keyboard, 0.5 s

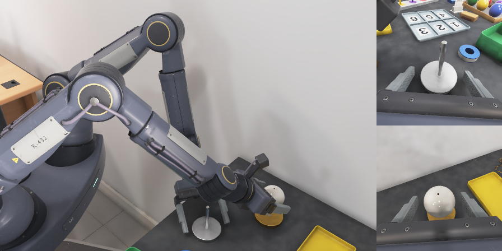R 218 686 633, 70 60 38, 48 0 -88, 86. L 48 747 595, 24 50 -83, -96 -1 -28, 100. Base. Camera 766, 0 59 81, 100 0 0

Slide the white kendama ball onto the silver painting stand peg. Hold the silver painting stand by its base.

R> d1 f1 w1 x40 L> f1 s2 x40
